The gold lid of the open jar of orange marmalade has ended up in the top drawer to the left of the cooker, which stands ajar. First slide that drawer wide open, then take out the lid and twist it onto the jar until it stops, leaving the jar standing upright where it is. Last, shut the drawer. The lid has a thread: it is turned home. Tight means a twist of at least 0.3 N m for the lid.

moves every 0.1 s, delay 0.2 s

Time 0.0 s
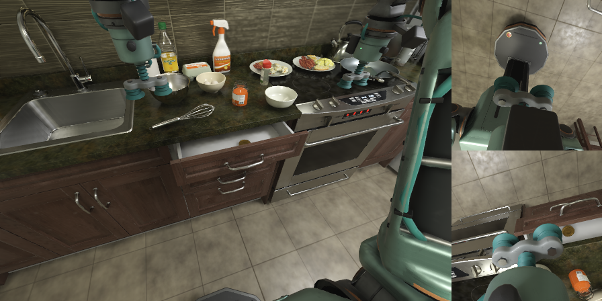C545 R578551357500600500405500469040e549496291 L467540325500600500595500530040e451495253

hold
R500497500 L500498500
R500491500e500492500 L500491500e500492500
R500484499e499483500 L500483499e499483500
R500477499e501478499 L500477499e502478499
R499474499e505478498 L500475499e506479499
R500475500e504479499 L500476500e505480499
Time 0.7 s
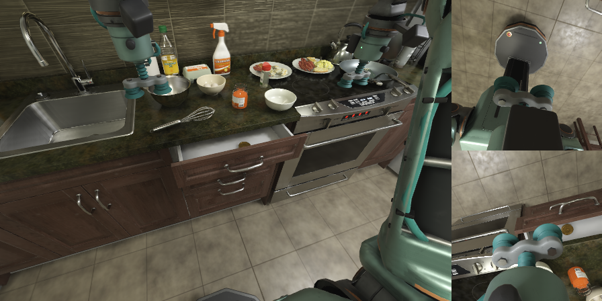C545 R578551357499600500405500469040e549497290 L467540325500600500595500530040e451497253

R501480500e501480500 L500479500e500480500
R500481501e499480500 L500480501e499480500
R499480500e499480500 L499480500e499479500
R499480500e499480501 L499480500e499479500
R500483500e496481502 L500483499e495479502
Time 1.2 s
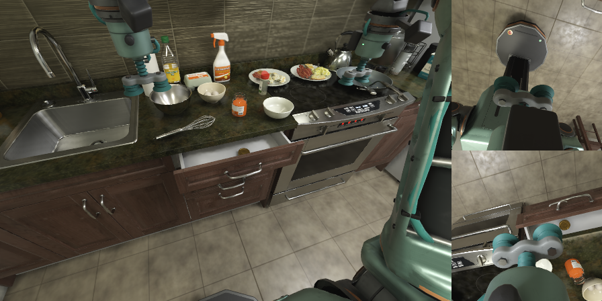C545 R578549357500600500405500469040e550496290 L467539325500600499595500530040e453497252

R500490500e494485503 L501490500e492483503
Le495492502
L499500500
hold
hold
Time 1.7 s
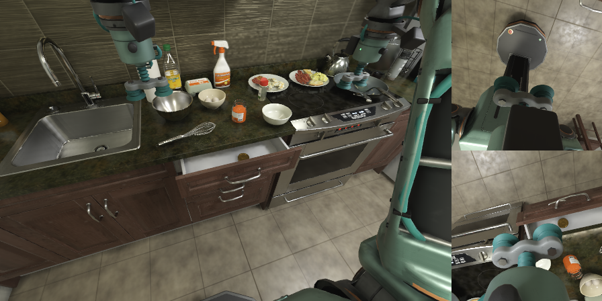C545 R578552357500600500405500469040e549496291 L467541325500600499595500530040e451495253

hold
L500505503
L500513508500500499500e488503507
L501526515
L503537521501500498500
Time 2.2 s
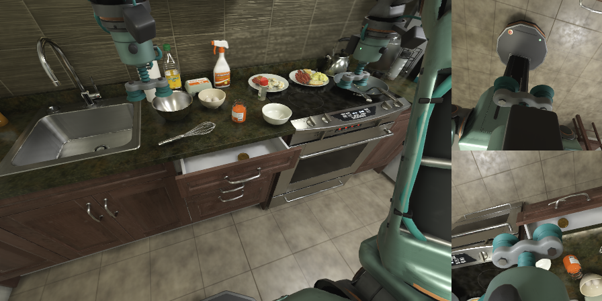C545 R578551357499600500405500469040e548496291 L467542326500600500595500530040e450496254

L504546527
L504552531501500498500
L505554532501500497500
L504554531502500497500
L504554531502500497500
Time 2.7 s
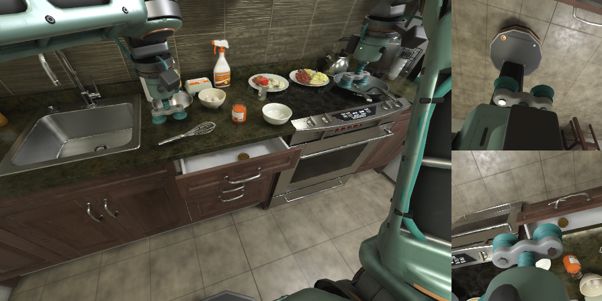C545 R578551357500600500405500469040e549496291 L469565339503600500595497530040e440504268

L504555531502500497500
L504555532
L504555532501501498500
L504555532502501497500
L504554531502500497500
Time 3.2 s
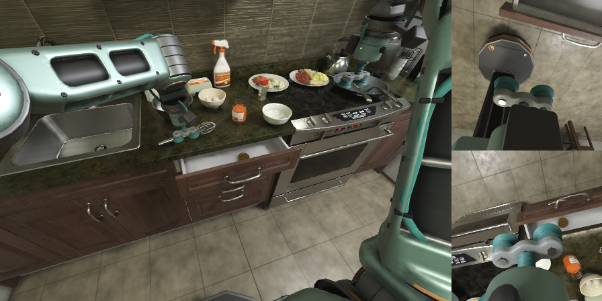C545 R578551357500600500405500469040e549496291 L472595356508600502595492530040e438522286

L503554529502500498500
L503550525502500498500
Re503496494 L502530515
Re507493488 L501510505
Re508493486
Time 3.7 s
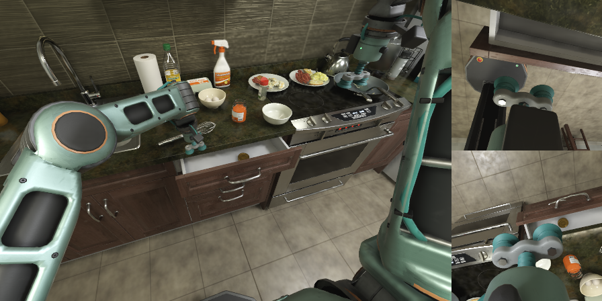C545 R578551357500600500405500469040e549496291 L474623370513599503595487530040e444545299

Re507494487
Re506494488 L499500500
R498503503502499500500 L500516505
R495506506504496500500 L501535509
R488512512508492500500 L501544508
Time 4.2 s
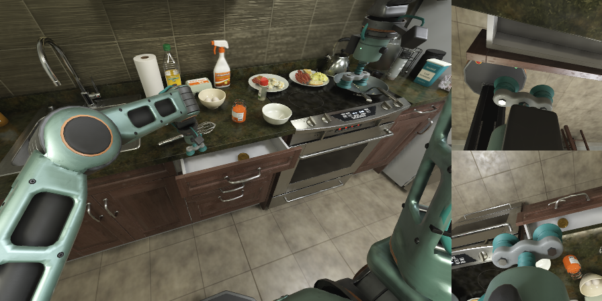C545 R578551357499600501405500469040e553492284 L474625371513599504595487530040e444548300

R482518518513489500500 L499543506
R475526522518485499500 L499540503501500499500
R470530526523481498500 L499537500
R468533530525480496500 L500530496500500500500
R468534531525481494500e465515506 L503521490
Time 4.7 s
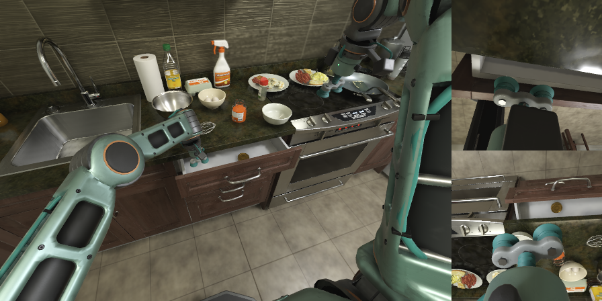C545 R571560364498598519411507454040e541495286 L474645374513599504595486529040e448564303

R469535531525481492500e475512505 L506512481499500500500e487498501
R469535531526482491500e487509506 L508504473498500499500
R468535530526483489500e494509511 L513502460496500499500
R467534530526484487500e497511518 L517501449495501499500
R467534530526486486500e497516525 L518500444495501498500
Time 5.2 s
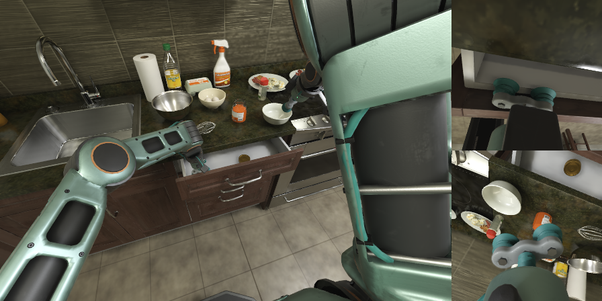C545 R552580382494577563438547437040e526501289 L477655365514599502594486530040e443566303

R468535530527488485500e496524532 L518500443495501498500
R468535531527489484500e492532537 L518501444495500498500
R468535531527491483500e491541542 L518501445495500498500
R467536531527493483500e494550546 L518501444495501499500
R467535531526494483500e501558548 L517501444495501499500
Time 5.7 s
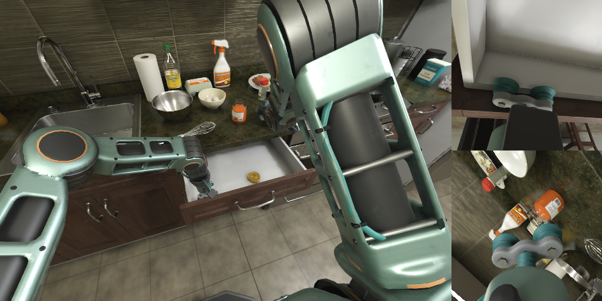C545 R535599400493542591471586458040e523512304 L486655336517598494594486530040e430559302

R472534531522496485500e502562543 L517501444495500498500
R479532533517498488500e498563533 L517501444495500498500
R486528533511500493500 L516501447495501498500
R492524531506500497500 L515500452495501499500
R497517524 L511500465497500499500
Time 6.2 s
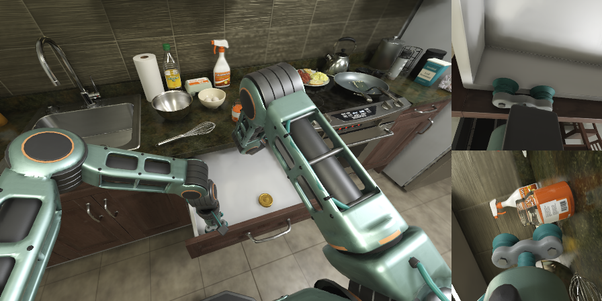C545 R521618417491507599499600493040e522542326 L495656306519597485594486531040e426560301

R499512517 L507501477498500499500
R500506510 L504500489
hold
hold
L500500500
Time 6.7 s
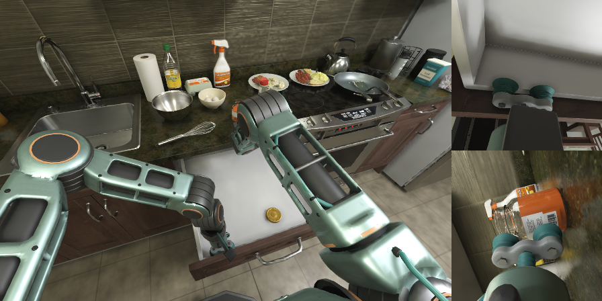C545 R519625427491504600500600497040e521557331 L499656293520596481594486531040e428561302

hold
R500500500
R499500501500500500460
R499502504
R499503509
R499504513
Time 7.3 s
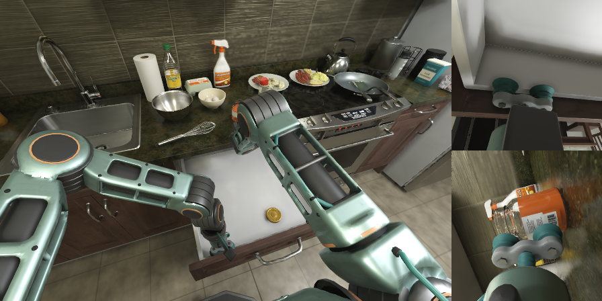C545 R519625427491504600500600496040e521558331 L499656293520596481594486531040e428561302

R498503514
R499503511
R499500509
R499499507
R499500505
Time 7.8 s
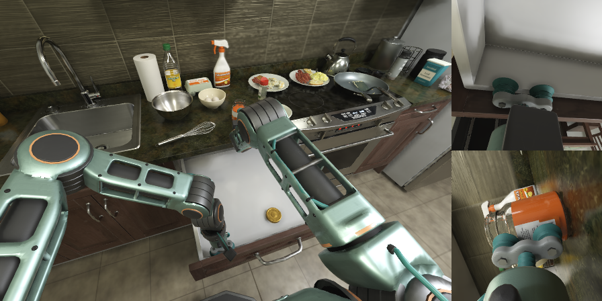C545 R518627434491504600500600496000e522563332 L499656293520596481594486531040e428561302

hold
R500500501
hold
R500500500
R500500497
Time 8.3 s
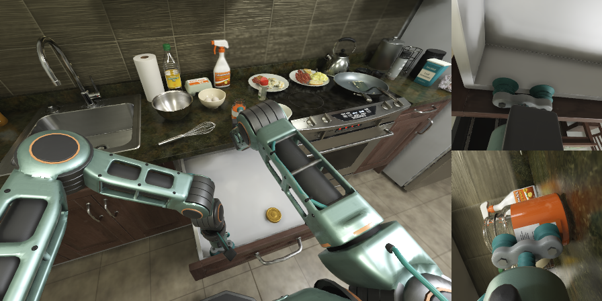C545 R518627436491504600500600496000e522564333 L499656293520596481594486531040e427561302

R500500492
R501500485
R502499480
R502499477
R503499475
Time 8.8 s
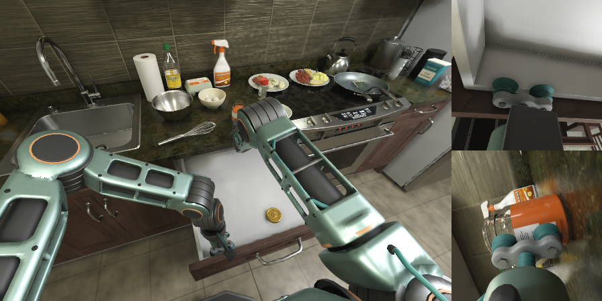C545 R518627431491504600500600496000e522562332 L499656293520596481594486531040e428561302

R503499475
R503499475
R502499475502501500500
R502499475
R503500475
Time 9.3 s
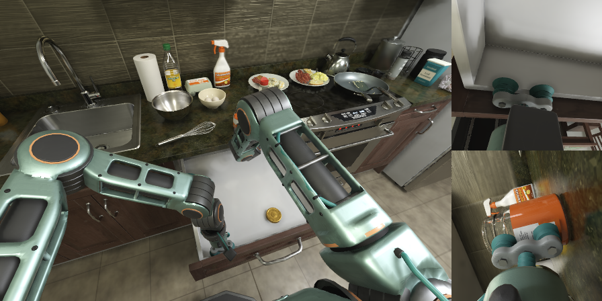C545 R520627418491505599500600496000e521555330 L499656293520596481594486531040e428561302

R503500476e514496505
R502500478e516497506
R502500482
R501499487
R500499493501500500530
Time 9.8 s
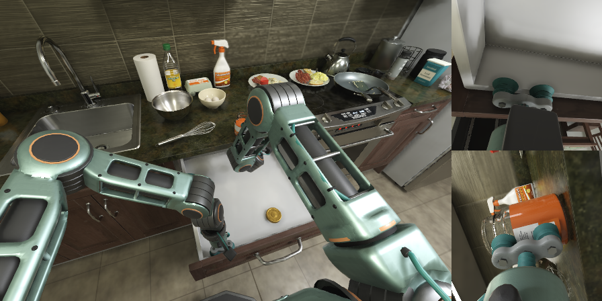C545 R521627405491504600500600496000e527552332 L499656293520596481594486531040e427561302

R500499497
hold
hold
hold
R500500500500500500500
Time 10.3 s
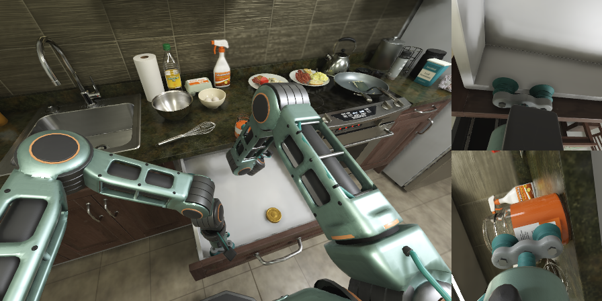C545 R521627403491503600500600497040e530552333 L499656293520596481594486531040e428561302

R500500500
hold
hold
R501499494498500500500
R502497485495500499500
R503495473491500498500
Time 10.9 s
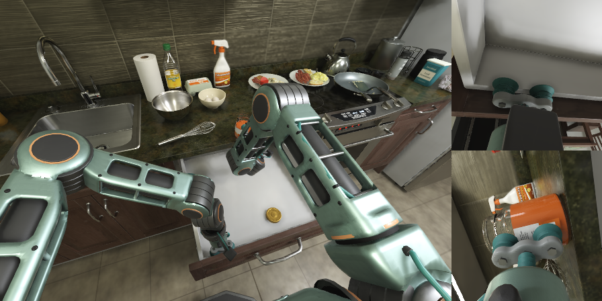C545 R521627402491504600500600496040e530553333 L499656293520596481594486531040e428561302

R504495464486500497500
R509502458479500496500e500453480
R515510455473500494500e507448476
R519518454469499493500e520452479
R520523454466497493500e534461485
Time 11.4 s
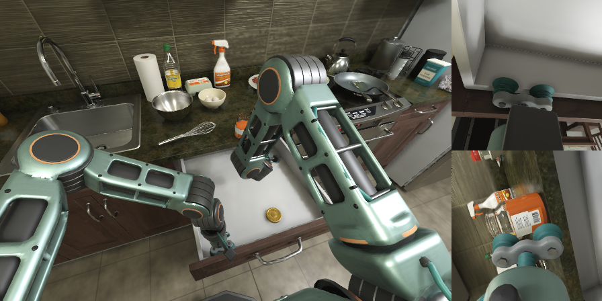C545 R525627385492530595506595470040e530538328 L499656293520596481594486531040e428562302

R520524455465496494500e543471491
R519524456465496494500e543480494
R520524455465496494500e538488497
R520524455465495495500e532495500
R519526456466495496500
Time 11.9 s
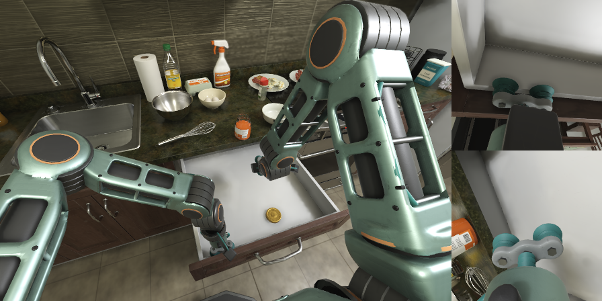C545 R535639361496580560519560422040e546520321 L499656293520596481594486531040e427562302

R519529459468496497500
R516531464474497497500
R512530471480497498500
R508524480487498499500
R505515488493499499500
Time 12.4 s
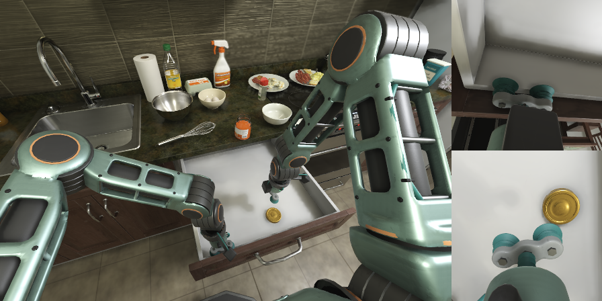C545 R545654340499599510528510405040e557523324 L499656293520596481594486531040e427562302

R502507494
R501502498499500500500
hold
hold
R499504500500500500460
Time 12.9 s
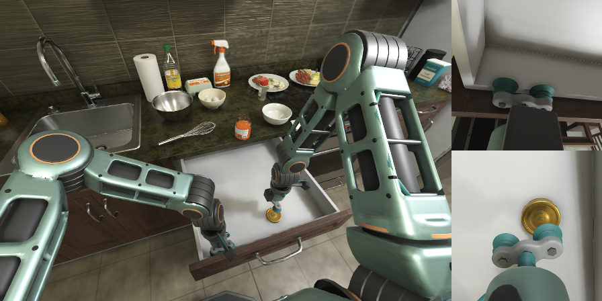C545 R547660335500600500530500405040e558530329 L499656293520596481594486531040e428562302

R499509500
R499517500
R498523501
R499522501
R499517500
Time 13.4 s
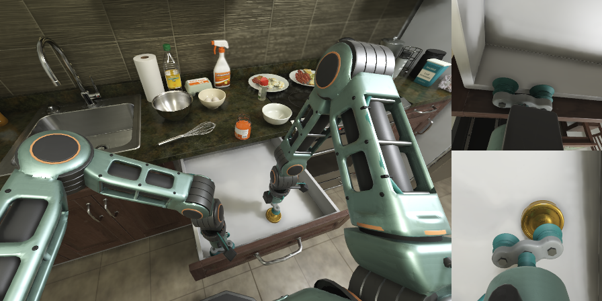C545 R546665335500600500530500405000e557534331 L499656293520596481594486531040e428562302

R500512499
R500508500500500500500
R500504500
hold
hold
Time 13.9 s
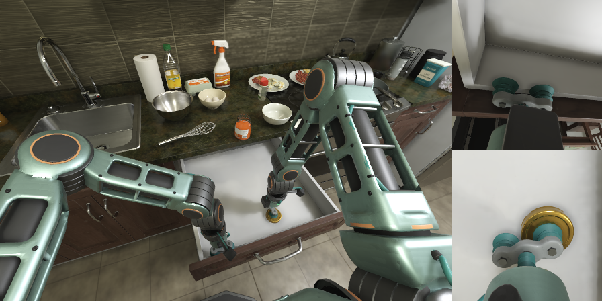C545 R546672336500600499530499405000e556542335 L499656293520596481594486531040e428562302

hold
R500499500
R500494500
R500487500
R500481499
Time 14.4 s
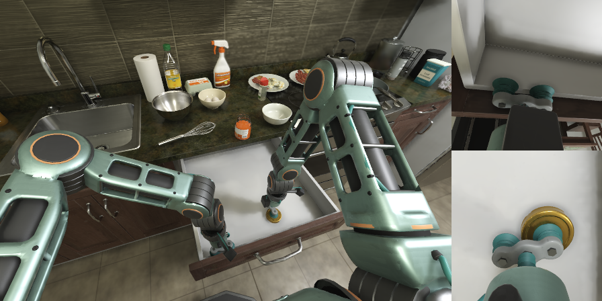C545 R546672336500600498530498405000e555542334 L499656293520596481594486531040e428562302

R500474499
R500471500
R500477500
R500486500e507487492
R500493501
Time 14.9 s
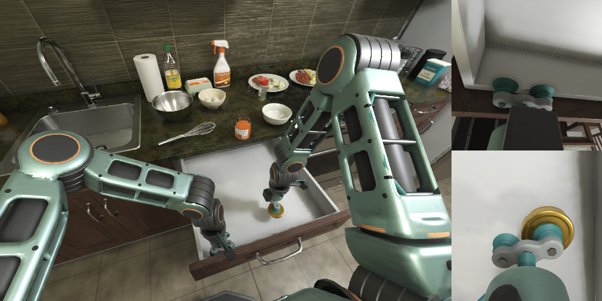C545 R546660336500600498530498405000e557531329 L499656293520596481594486531040e428562302

hold
R499500500503500501500
R499500500504500501500
hold
hold
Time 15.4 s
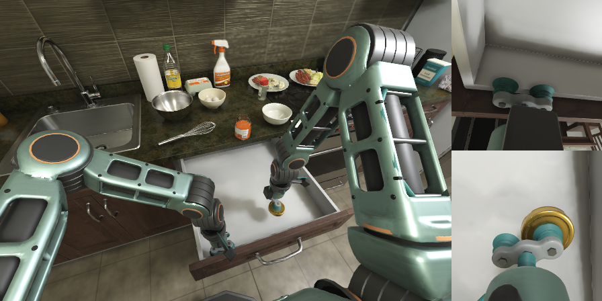C545 R546657336500600499530499405000e558527327 L499656293520596481594486531040e428561302

R499495502503499501500 L501498504502499500500
R498489506503497501500 L501495511505496499500
R496479510502495501500 L502491521510493498500
R493469515502493501500 L503486531514490497500
R490459520502490501500 L504481541518486495500
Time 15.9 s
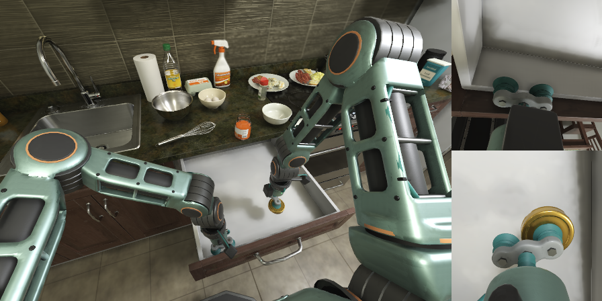C545 R545654337500600500533500405000e558525326 L500654296522597487593484534040e427560302

R489452524502487501500 L505478549522483493500
R488448526502486501500 L505475554524482491500e491494497
R487448528502487501500 L505474556524482489500
R486450532502486501500 L505475557524482487500
R485454535502485501500 L506475557524483485500
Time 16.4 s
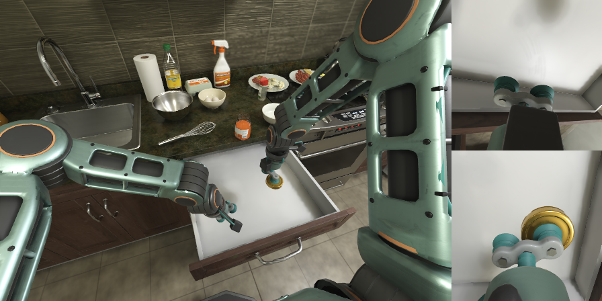C545 R540629350500600500552500415000e557511313 L502643321531590530577458548040e424555300

R484459539502485501500 L506475557524485483500
R483464544502484501500 L505475557524486482500
R481472547502484501500 L505475557523487481500
R480479550503484502500 L505476557523488479500
R481486552503485502500 L505476557523490478500
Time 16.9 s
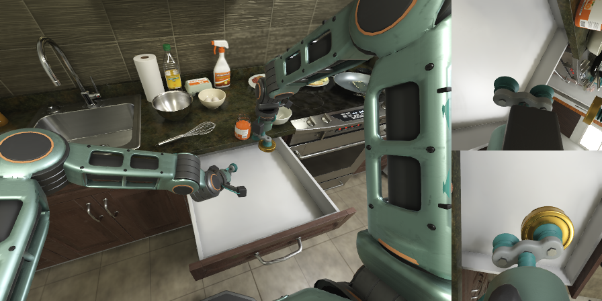C545 R531606370501600500574499433000e550506308 L506630352538557573545420540040e420559300

R481491553502485502500 L505477556523492479500
R480495553502485502500 L507485553520494482500
R481498552502486502500 L509496549515496486500
R483499546502488502500 L511507542510499491500
R486499538502490502500 L512514534506500496500
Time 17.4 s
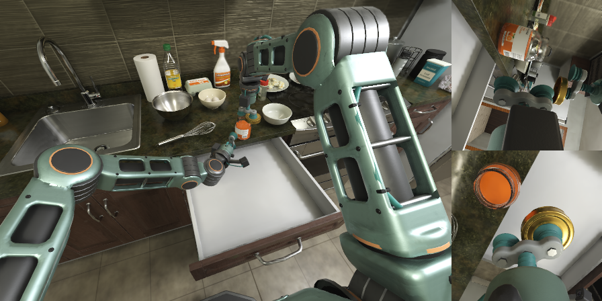C545 R520600398501600500590499457000e540521320 L509619382537512592507401510040e426571303

R490499526502493502500 L510514524
R494500516502496503500 L507510514
L503506506
hold
R500499501
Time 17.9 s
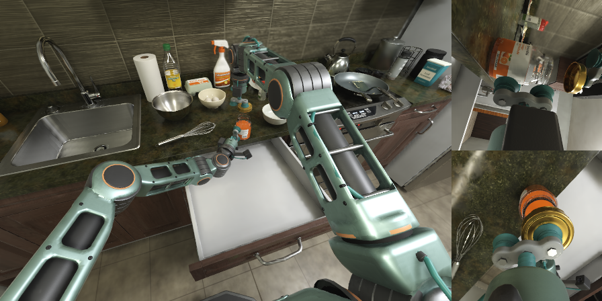C545 R514600413501600502595499470000e536543332 L514625396537503593502400503040e440584304

R500499501500500503500
R500500501 L501500500
hold
hold
R500500500500500503500
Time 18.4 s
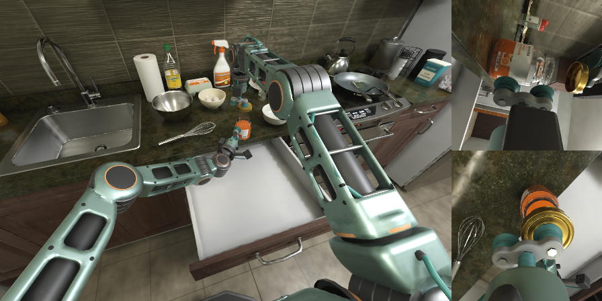C545 R514600413500600501595500470000e537544332 L514625396537503593502400503040e441585304

R500502500 L501501501
R500507501 L502502503
R500514501500500502500 L504503505
R500521500 L505503506
R500522501 L505503506500500499500
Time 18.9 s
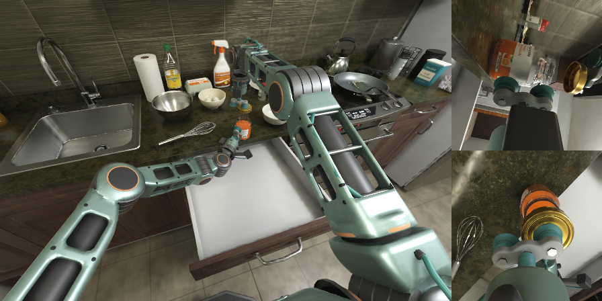C545 R514602413500600500595500470000e537545333 L514626397537503593502400503040e442585304

R500518501 L504503506
R500513500500500500500 L504504506
R500510500 L504503505
R499508501 L503502504500500500460
R499507501
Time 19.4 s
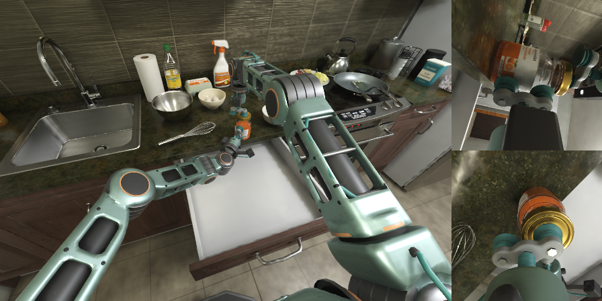C545 R514612413502600499595498470000e536549334 L517628401537503593501400503040e447589303

R500506500 L501500501
R500507500 L501500503
R500508501500503502500 L502501506
R500509502500508503500 L502501507
R501509504500514503500 L502501505
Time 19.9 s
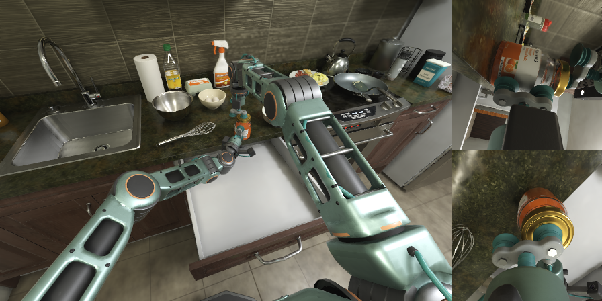C545 R514613414502600500595498470000e536550335 L518628402537503593501400503000e449591303

R502510505500521502500 L502501505
R503510507501530502500 L501501505
R504511508501538502500
R506511508501542502500e499516503
R507511507502544501500e498514503
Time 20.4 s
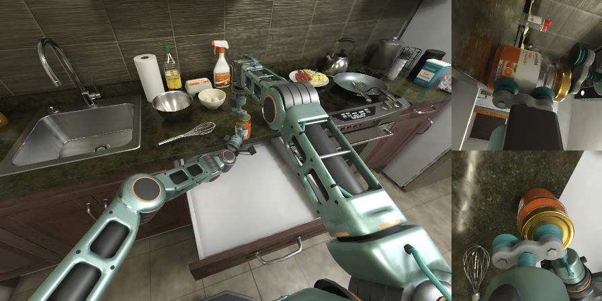C545 R516613416501600499577499436000e536554336 L519628404537503593501400503000e452593302

R508510506502544501500e499512502
R508510504502544501500e499512502
R508510503502545500500
R508510501502545500500
R508510500502544500500
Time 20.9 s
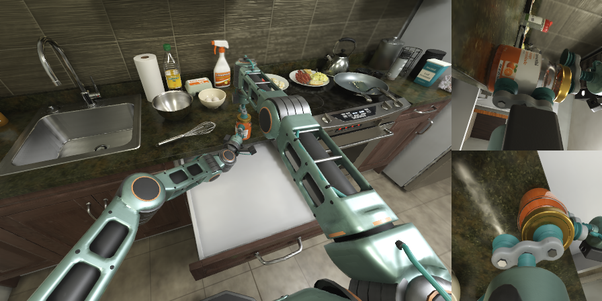C545 R520613418500600499507499400000e535562337 L519628404538503593501400503000e452592302

R508510498501544499500e496507499
R508509497501544499500e495509499
R506509496501544498500e494509499
R505509494501544498500e494507499 L500501502
R504509493501544498500e494506499
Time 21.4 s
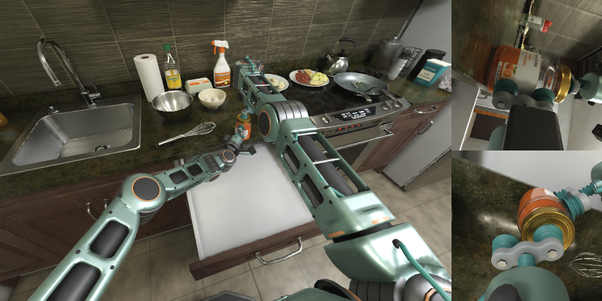C545 R524614416498600499432498427000e535565338 L519628404537503593501400503000e452592302

R503509493500544497500e495500498
R501508492500544497500 L500501502
R500508492500544497500
R498508492499544498500
R496508492499544498500e494502499
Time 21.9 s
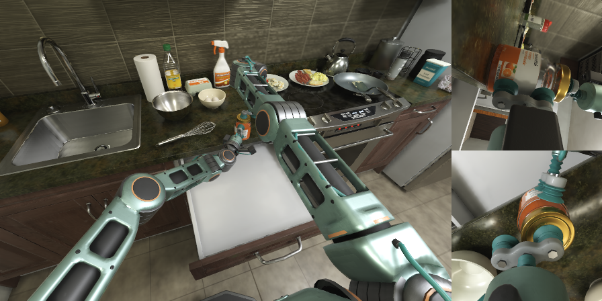C545 R526614412498600500400498499000e533565338 L519627404537503593501400503000e452593303

R495509492498544498500e493504498
R494509493498544498500e494501498
R492510494497544497500
R491511495497544498500
R491512496497544499500
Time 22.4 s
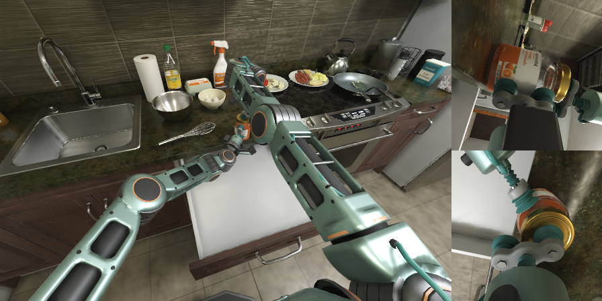C545 R524615408499600501430498572000e531567337 L519628405537503593501400503000e452593303

R490512498496543499500e497499499
R490513499496543499500e497499499
R490514500496544500500
R490515502496544501500
R491515503496542501500e501499501
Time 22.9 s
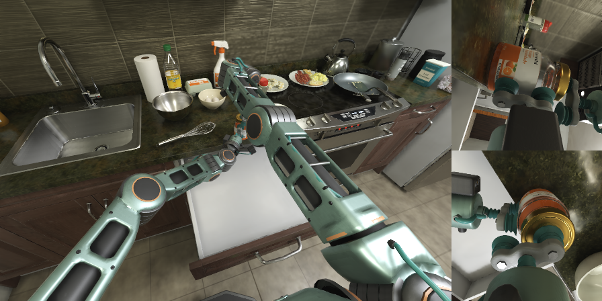C545 R520615407500600502504498600000e528567337 L518628405537503593501400503000e452593303

R493515504496539501500e501501501
R494514505496535502500 L506502501
R496514506496532503500
R496513506497530503500
R497513506497528502500
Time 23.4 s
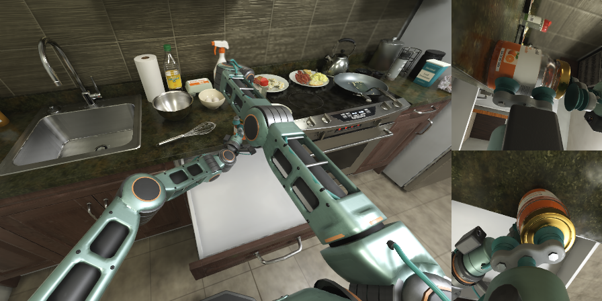C545 R515615408500600501568499573000e526567336 L519627405537503593501400503000e452593303

R498513506497526502500e504502502 L502502503
R498513506497524503500
R499513507498522503500
R499513507498520502500
R499512506498517502500 L504503502
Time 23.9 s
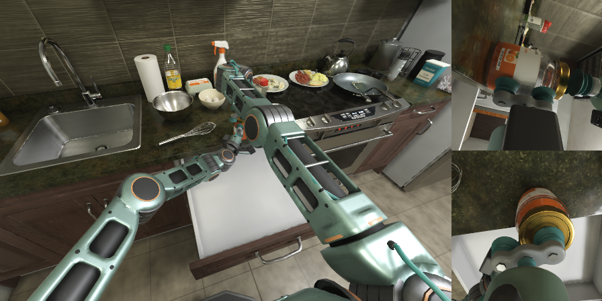C545 R514616410500600501593500536000e527566336 L518627405538503593501400503000e452593303

R500512505499513503500
R501512505499509503500
hold
hold
hold
